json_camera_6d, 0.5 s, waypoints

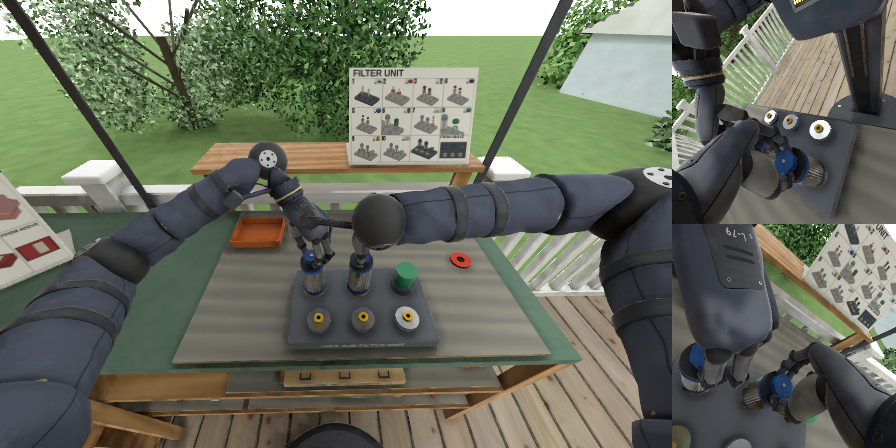R 59 72 509, 0 75 66, 15 -66 74, 27, tips 16 26 124, 23 68 124, 6 68 124, -10 40 63, -21 39 57. L -57 73 508, -1 74 67, -81 -40 44, 26, tips 10 -27 124, 24 -67 125, 5 -68 124, -10 -40 63, -21 -39 57. Base. Head 3 42. Camera 1408, 0 -74 -67
{"right": {"position": [0.059, 0.072, 0.509], "rotation": [-0.989, -0.098, 0.114, 0.150, -0.657, 0.739], "gripper": 0.027, "thumb": [0.016, 0.026, 0.124], "index": [0.023, 0.068, 0.124], "middle": [0.006, 0.068, 0.124], "ring": [-0.010, 0.040, 0.063], "little": [-0.021, 0.039, 0.057]}, "left": {"position": [-0.057, 0.073, 0.508], "rotation": [-0.592, 0.534, -0.604, -0.806, -0.401, 0.436], "gripper": 0.026, "thumb": [0.010, -0.027, 0.124], "index": [0.024, -0.067, 0.125], "middle": [0.005, -0.068, 0.124], "ring": [-0.010, -0.040, 0.063], "little": [-0.021, -0.039, 0.057]}, "base": [0.000, 0.000, 0.000], "head": [0.051, 0.732]}

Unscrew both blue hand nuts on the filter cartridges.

{"right": {"position": [0.059, 0.071, 0.508], "rotation": [-0.679, 0.492, -0.545, -0.734, -0.455, 0.504], "gripper": 0.012, "thumb": [0.020, 0.070, 0.103], "index": [0.021, 0.045, 0.116], "middle": [0.005, 0.047, 0.115], "ring": [-0.009, 0.040, 0.060], "little": [-0.021, 0.039, 0.054]}, "left": {"position": [-0.055, 0.073, 0.506], "rotation": [0.326, 0.634, -0.701, -0.945, 0.218, -0.243], "gripper": 0.011, "thumb": [0.022, -0.072, 0.101], "index": [0.021, -0.044, 0.116], "middle": [0.005, -0.046, 0.115], "ring": [-0.010, -0.040, 0.059], "little": [-0.021, -0.040, 0.053]}, "base": [0.000, 0.000, -0.001], "head": [0.051, 0.732]}
